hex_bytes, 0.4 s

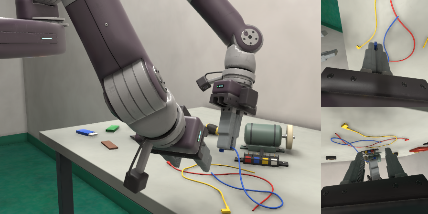R 53 199 574, 37 63 68, -89 2 46, 44. L 135 203 685, -21 91 -36, 76 39 53, 5. Camera 1089, 0 18 98, 100 0 0

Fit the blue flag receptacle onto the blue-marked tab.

81E8016EB8037FF7FF664937BDE6AC640980D80FFF
